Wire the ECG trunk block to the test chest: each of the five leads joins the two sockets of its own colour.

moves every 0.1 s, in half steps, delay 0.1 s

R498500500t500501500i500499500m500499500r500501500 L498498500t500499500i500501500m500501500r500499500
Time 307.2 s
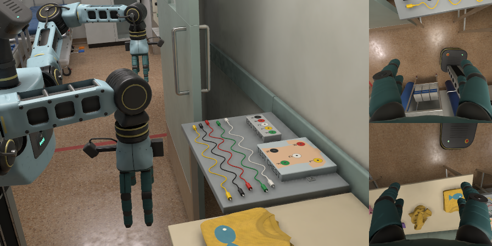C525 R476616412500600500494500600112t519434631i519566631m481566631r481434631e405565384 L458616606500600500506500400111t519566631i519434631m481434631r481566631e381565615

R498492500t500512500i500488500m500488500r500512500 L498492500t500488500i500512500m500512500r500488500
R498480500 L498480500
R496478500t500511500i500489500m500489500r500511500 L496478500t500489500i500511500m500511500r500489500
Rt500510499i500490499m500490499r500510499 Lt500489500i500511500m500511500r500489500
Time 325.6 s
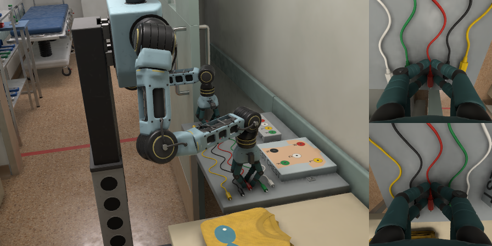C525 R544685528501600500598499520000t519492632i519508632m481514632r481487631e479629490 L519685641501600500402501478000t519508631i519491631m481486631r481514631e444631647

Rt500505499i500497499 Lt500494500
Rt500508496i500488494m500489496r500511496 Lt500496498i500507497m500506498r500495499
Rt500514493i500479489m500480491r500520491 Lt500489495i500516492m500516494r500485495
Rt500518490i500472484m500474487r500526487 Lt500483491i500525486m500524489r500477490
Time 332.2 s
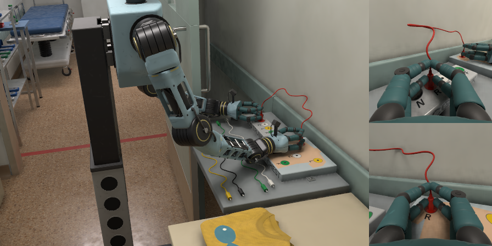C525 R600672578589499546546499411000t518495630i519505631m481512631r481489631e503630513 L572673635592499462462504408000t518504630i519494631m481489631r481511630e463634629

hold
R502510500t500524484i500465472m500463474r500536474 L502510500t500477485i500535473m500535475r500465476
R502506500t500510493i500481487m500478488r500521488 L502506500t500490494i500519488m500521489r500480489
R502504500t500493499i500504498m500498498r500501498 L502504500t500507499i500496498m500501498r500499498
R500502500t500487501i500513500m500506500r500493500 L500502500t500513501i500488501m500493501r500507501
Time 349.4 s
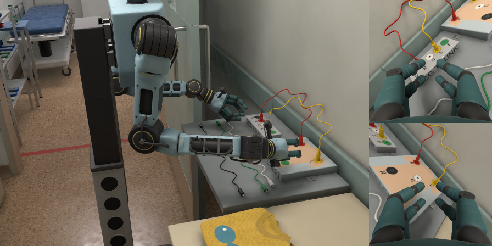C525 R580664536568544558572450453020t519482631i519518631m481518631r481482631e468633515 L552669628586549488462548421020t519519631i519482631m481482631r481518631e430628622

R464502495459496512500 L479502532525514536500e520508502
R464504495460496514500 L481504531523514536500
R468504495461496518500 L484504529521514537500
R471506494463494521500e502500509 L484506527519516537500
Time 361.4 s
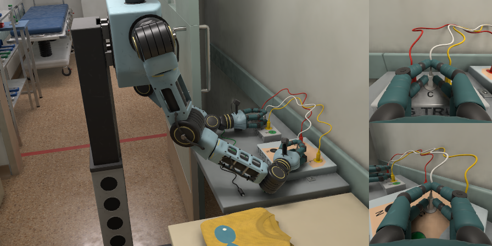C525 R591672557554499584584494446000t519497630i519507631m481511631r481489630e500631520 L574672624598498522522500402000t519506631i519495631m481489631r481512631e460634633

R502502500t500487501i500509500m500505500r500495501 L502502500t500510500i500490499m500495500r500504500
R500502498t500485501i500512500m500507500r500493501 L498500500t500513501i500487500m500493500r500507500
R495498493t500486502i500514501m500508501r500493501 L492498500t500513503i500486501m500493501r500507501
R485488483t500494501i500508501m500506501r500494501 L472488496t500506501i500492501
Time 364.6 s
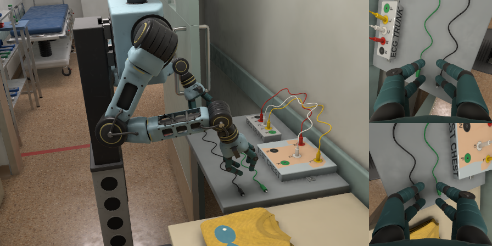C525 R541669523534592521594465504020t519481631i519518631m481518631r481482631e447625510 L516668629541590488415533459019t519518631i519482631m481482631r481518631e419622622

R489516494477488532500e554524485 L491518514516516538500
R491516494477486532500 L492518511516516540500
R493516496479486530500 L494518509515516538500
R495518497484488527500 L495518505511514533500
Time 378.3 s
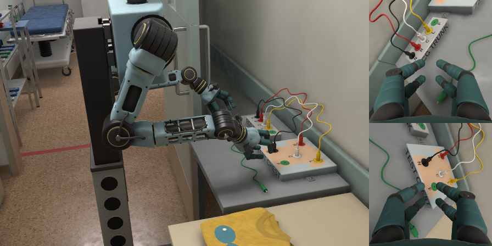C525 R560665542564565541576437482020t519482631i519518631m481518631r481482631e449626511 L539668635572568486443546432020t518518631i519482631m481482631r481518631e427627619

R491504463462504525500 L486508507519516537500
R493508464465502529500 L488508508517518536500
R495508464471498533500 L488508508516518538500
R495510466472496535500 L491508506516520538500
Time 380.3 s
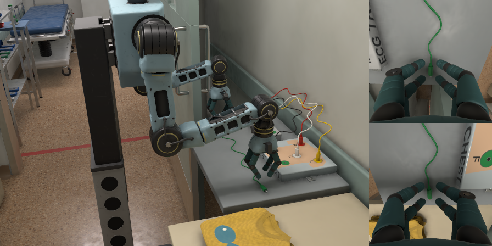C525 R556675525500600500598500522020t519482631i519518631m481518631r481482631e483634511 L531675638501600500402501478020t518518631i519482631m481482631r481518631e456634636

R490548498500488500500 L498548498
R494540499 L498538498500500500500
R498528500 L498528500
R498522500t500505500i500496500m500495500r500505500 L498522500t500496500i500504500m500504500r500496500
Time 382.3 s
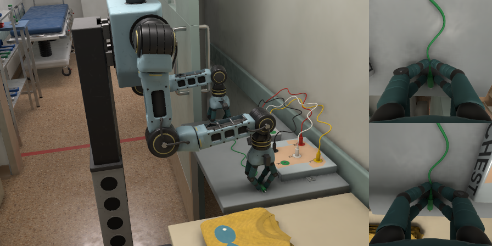C525 R555685525500600501596499528000t519494631i519510631m481512631r481487631e481634509 L531685637501600499402501478000t518506632i519491632m481485631r481515631e455634636

Rr500524488 Lt500486493i500521489m500518493r500481492
Lt500482490i500527484m500524489r500475488
hold
hold
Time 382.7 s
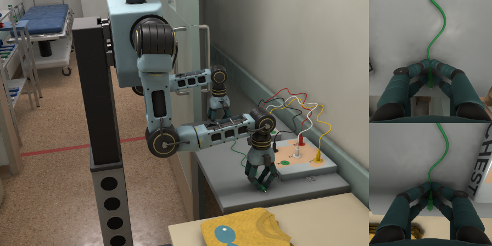C525 R555685525500600501596500528000t519494631i519509631m481511631r481488631e481634509 L531685637501600499402501478000t518506632i519492632m481488630r481512630e455634636

R502506500501504496500 L502504500499498496500m500521489
R502498500506506491500 L502494500496494489500
R502490500512510484500e463498509 L504482499492490478500
R502482500517514477500 L503472496488486469500
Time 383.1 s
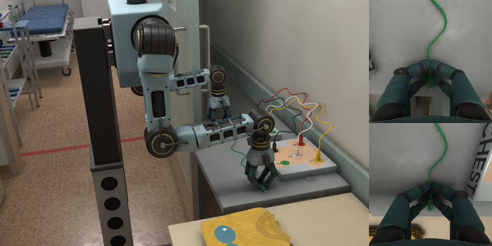C525 R555685525503600503597496525000t519494631i519509631m481511631r481488631e479634509 L532685637505600498403504476000t518506631i519492632m481488630r481511630e454634636

R498476500522516472500 L502468492485484462500
R494474499523516470500 L500468492484484460500
R496474501525514470500 L504468489482484457500
R500474502525512470500 L509470488482484459500
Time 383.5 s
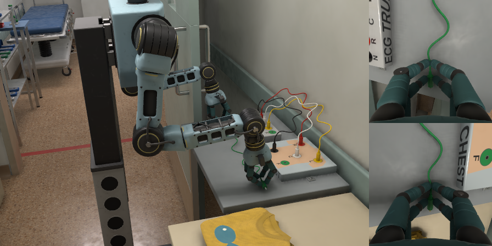C525 R556681525520597515596478515000t519494631i519509631m481511631r481488631e470633511 L533679636528596491409523466000t518506631i519492632m481488630r481511630e444633633

R502476502527510471500 L513472484482484459500
R502476502528510473500 L514474482482484461500
R502476502530508474500 L514474481480486461500
R501476504534508476500 L517474479478486461500
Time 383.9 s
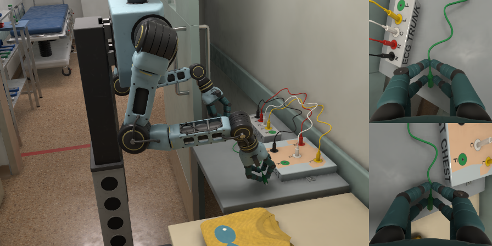C525 R557677526537588528592460503000t519494631i519509631m481511631r481488631e460631512 L536674633551585484421539454000t518506631i519492632m481488630r481511630e434630628

R503476505533506478500 L519476477478484461500
R505476505535504481500 L522478474477484463500
R505476505536502483500 L524478472477484464500
R507478506538500485500 L529478471475484464500e487490477
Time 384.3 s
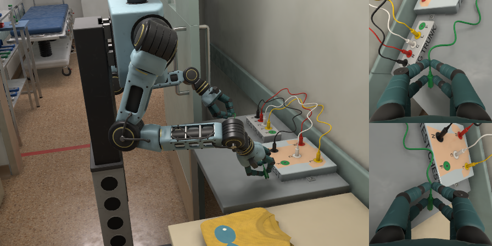C525 R558672528549575544586449491000t519494631i519509631m481511631r481488631e455629512 L540669628571568479436549441000t518506631i519492632m481488630r481511630e428627623

R509478508539500488500 L531480468473484464500
R511480508540500492500 L534482466472482466500
R512480509540500494500 L534484466472482468500
R514482509539500498500 L536484465470482469500
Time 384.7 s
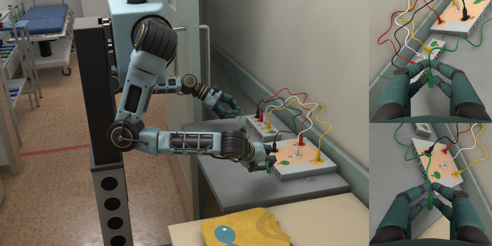C525 R559668529554559560582448478000t519494631i519509631m481511631r481488631e455629511 L546665623585547478454550427000t518506631i519492632m481488630r481511630e426626620

R516482512541500500500 L540486465469480471500
R516484512540498502500 L542488464469480471500
R520484512540500502500 L542490466470480475500
R520486512540500506500 L537492469474480480500
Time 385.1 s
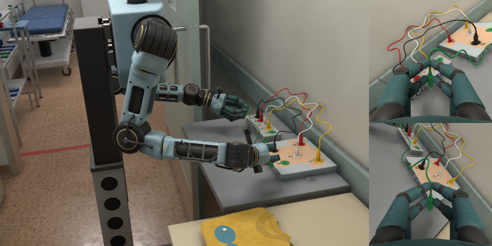C525 R562664531553542573583455466000t519494631i519509631m481511631r481488631e459630510 L554662616595527482472542414000t518506631i519492632m481488630r481511630e428627622

R521488515539500508500 L534496472475480482500
R521488517539500508500 L534498474475480484500
R525490518539502510500 L537500477473476484500
R526494520539502510500 L544498475471474484500
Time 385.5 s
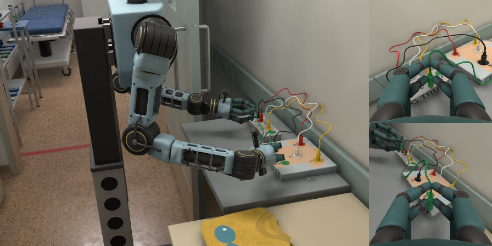C525 R566662534552526581584469456000t519494631i519509631m481511631r481488631e465632511 L561661611599514492488529405000t518506631i519492632m481488630r481511630e436631635

R528498520538504512500 L547498473471470484500
R530500525538504512500 L547500473471470484500
R535502530538504514500 L543502478471468484500
R535506536536504514500 L543504482472468486500
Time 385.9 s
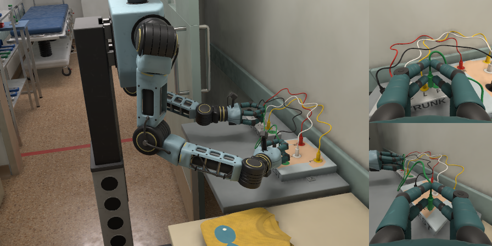C525 R572661538553509585585487449000t519494631i519509631m481511631r481488631e472633513 L570661607600504508508512401000t518506631i519492632m481488630r481511630e448633633

R535512540524504511500 L543508489481476492500
R529514539513502507500 L540510494491488496500
R517510526 L527508499496496499500
R507504514
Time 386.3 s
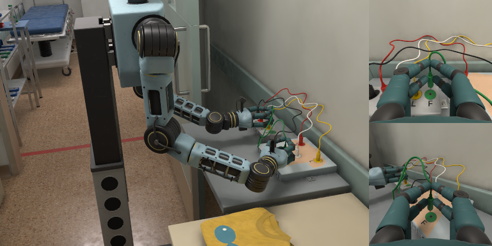C525 R578663545553500585585500447000t519494631i519509631m481511631r481488631e480634517 L578663605598500521521501402000t518506631i519492632m481488630r481511630e459634625

hold
hold
hold
hold
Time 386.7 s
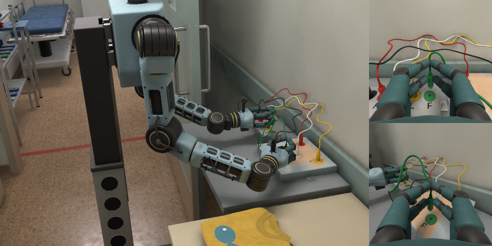C525 R579663546554500584584500446000t519494631i519509631m481511631r481488631e481634517 L578663605598500521521500402000t518506631i519492632m481488630r481511630e461633624

hold
hold
hold
L498500502
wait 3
R496508501499500494500 L500508502504500501500
R494520499496500491500 L500518502508500502500
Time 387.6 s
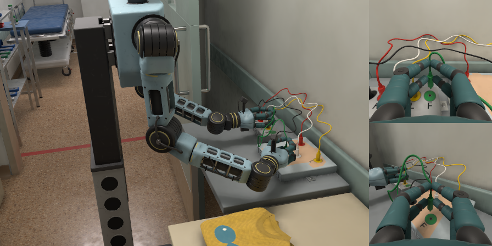C525 R579664546554501584584500446000t519494631i519509631m481511631r481488631e481634517 L579664606598500521521500402000t518506631i519492632m481488630r481511630e461633624

R496526499 L500526502
R498526500 L498526502
R498522502 L498522500
R498518502 L498518500
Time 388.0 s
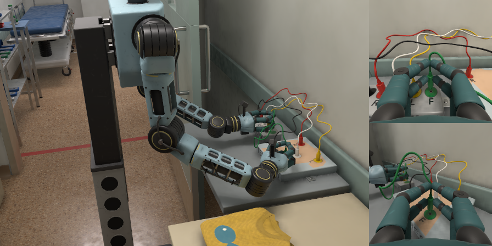C525 R579668545554500584584496446000t519494631i519509631m481511631r481488631e483634517 L579668606598500521521504402000t518506631i519492632m481488630r481511630e464633625

R498514502 L498514500
R498510502 L498512502
R498508502
hold
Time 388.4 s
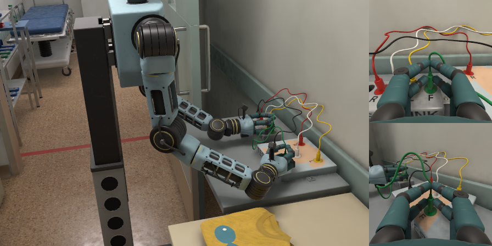C525 R578670545554500584584495446000t519494631i519509631m481512631r481488631e484634517 L579670606598500521521504402000t518506631i519492632m481488630r481511630e466633624

hold
hold
R500508502t500525485i500465476m500467479r500533479 L500510502t501476485i500535475m500531481r500469480
R500512502500500500500t500529481i500460469m500462472r500538473 L500514502t501472481i500540469m500536475r500463474
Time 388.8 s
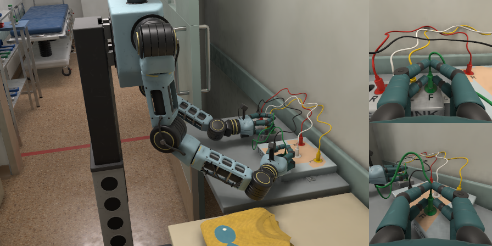C525 R578670545554500584584495446000t519494631i519509631m481512631r481488631e485634517 L579670606598500521521503402000t518506631i519492632m481488630r481511630e466633624

R500516502i500459469m500461472r500538472 L500518502t501471481i500541468m500537474r500463473
R500520502i500459468m500461471r500538472 L502520500i500539468
R502522502i500462469 L502522502
R504522503 L504520503
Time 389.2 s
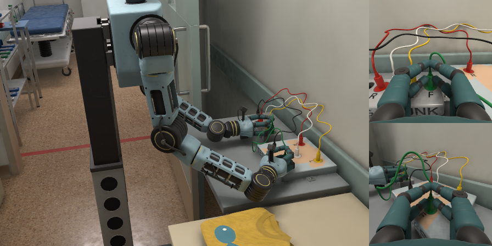C525 R578672545554499584584495446000t519497630i519507630m481511631r481489630e486634517 L578672606598499521521504402000t519504630i519494631m481489630r481511630e467633624

R504516503 Lt500474482
hold
L504516503
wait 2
R502510502t500523485i500465474m500464475r500535476 L504510503t500477485i500535473m500533478r500466477
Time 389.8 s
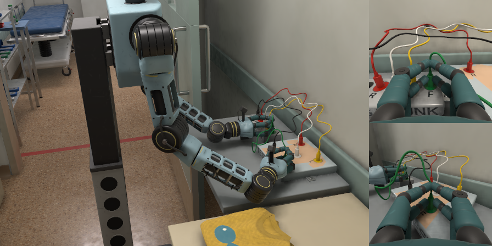C525 R578672545554498584584494446000t519497630i519507630m481511631r481489630e487634516 L578672606598499521521503402000t518504630i519494631m481489630r481511630e469632624

R502506502t500509493i500481488m500479488r500520489 L504506503t500491493i500519487m500519489r500480489
R502504502t500492499i500503498m500499498r500501498 L504504503t500508500i500497498m500500499r500500499
R500502502t500485501i500511501m500506501r500493501 L502502502t500514501i500488500m500493501r500507501
R498500498t500485502i500513502m500507501r500492501 L498500502t500515502i500486501m500493501r500508501
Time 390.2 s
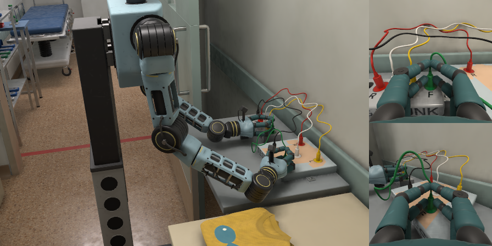C525 R578672545554499584584495446000t519493629i519507629m481513630r481488630e486634517 L578672606598500521521504402000t519507629i519493629m481488630r481512630e468633624

R495496493i500512502m500506501r500493501 L492496500t500510501i500489501m500493501r500507501
R486492481t500497500i500505500m500503500 L475490495t500503501i500495501m500496501r500504501
R472488468i500501500r500499500 L457488491m500499500r500501500
R457478452t500501500r500501500 L433478486t500499500r500499500
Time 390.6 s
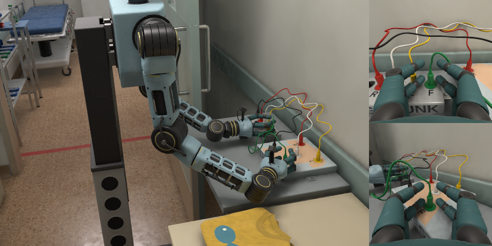C525 R578672543554500584584495446021t519481631i519519631m481519631r481481631e485634516 L577672605598501521521504402021t519519631i519482631m481481631r481519631e465633624

R445466441 L415468484m500501500
R429454438 L400454481e400498510
R417446440 L390446479i500501500e394490510
R411442449e418488499 L390442477e398482509
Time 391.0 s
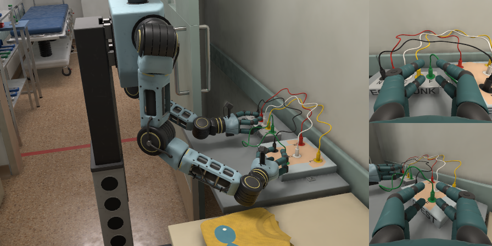C525 R568666533554500584584495446020t519482631i519518631m481518631r481482631e475634513 L562666602598501521521504402020t519518631i519481631m481482631r481518631e450633625

R415444458 L398444479e409478507
R430452471 L419452485e429478508
R449464481 L441464488e450482506
R470480489 L468478495e472490504
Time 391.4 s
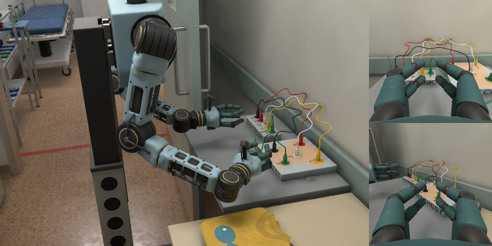C525 R553657526554500584584495446020t519482631i519518631m481518631r481482631e461631513 L545656598598501521521504402020t519518631i519482631m481482631r481518631e433630627

Le489496502
L498498500
L500500500
hold
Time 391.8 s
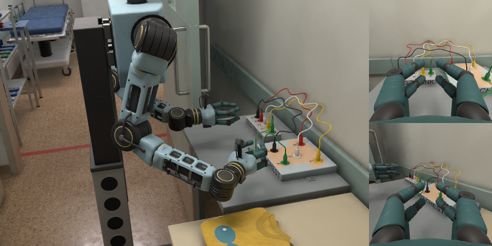C525 R551655525554500584584495446020t519482631i519518631m481518631r481482631e458630513 L542654598598500521521504402019t519518631i519482631m481482631r481518631e429628627

R500498502
hold
hold
hold
hold
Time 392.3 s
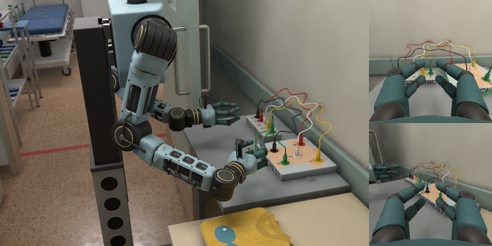C525 R551655525554500584584495446020t519482631i519518631m481518631r481482631e458630513 L542654598598500521521504402019t519518631i519482631m481482631r481518631e430628627

hold
hold
hold
hold
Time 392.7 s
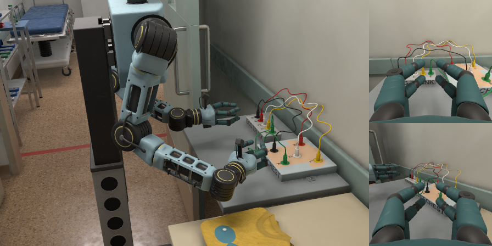C525 R551655525554500584584495446020t519482631i519518631m481518631r481482631e458630513 L542655598598500521521504402019t519518631i519482631m481482631r481518631e430628627

hold
hold
hold
hold
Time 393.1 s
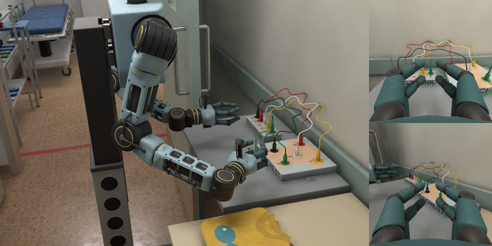C525 R551655525554500584584495446020t519482631i519518631m481518631r481482631e458630513 L542655598598500521521504402019t519518631i519482631m481482631r481518631e430628627

done
